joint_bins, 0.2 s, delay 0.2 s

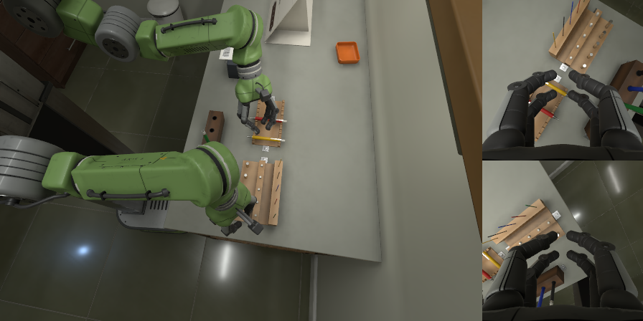R joints 0 -24 95 31 136 118 -92, 519 -218 163, 11 -8 -99, -62 -79 0, 12, tips 18 -15 146, 18 14 147, -18 14 147, -18 -14 147. L joints -5 -8 63 49 59 -108 67, 569 45 140, 20 -44 -88, -91 -42 0, 18, tips 19 16 147, 18 -17 147, -18 -17 147, -18 17 146. Torso joints 770. Base. Camera 561 -295 716, -7 37 -93, 100 6 -5

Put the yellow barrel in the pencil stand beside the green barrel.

128 128 128 128 128 128 128 25 128 128 128 128 128 128 128 128 128 128 128 128 118 148 121 106 104 125 171 36 128 128 128 128 128 128 128 128 128 128 128 128 128 128 128 128
